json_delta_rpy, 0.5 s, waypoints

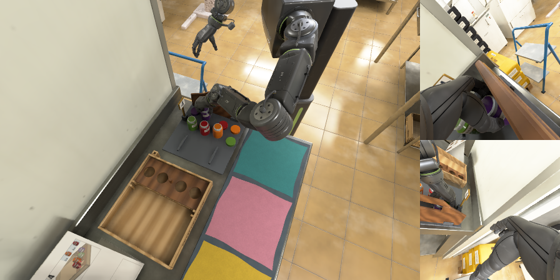R 378 -29 222, 0 0 -100, 92 39 0, 81, tips 13 -10 103, 18 89 104, 3 90 105, -11 90 102, -24 88 86. L 403 184 59, 0 0 -100, -84 54 0, 38, tips 13 -10 105, 20 -61 105, 5 -61 105, -8 -34 49, -18 -33 44. Base. Camera 381 839 857, 0 -53 -85, -100 5 -3

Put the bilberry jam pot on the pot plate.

{"right": {"position": {"x": -0.1, "y": 0.2, "z": 0.0}}, "left": {"position": {"x": 2.3, "y": 3.3, "z": 75.4}, "grip": 0.29, "thumb": {"thumb_x": 1.6, "thumb_y": -19.8, "thumb_z": -3.0}, "index": {"index_x": -1.3, "index_y": 9.4, "index_z": -2.0}, "middle": {"middle_x": 0.0, "middle_y": 8.3, "middle_z": -2.2}, "ring": {"ring_x": -1.0, "ring_y": -1.7, "ring_z": -1.7}, "little": {"little_x": -0.1, "little_y": -1.7, "little_z": -0.7}}}
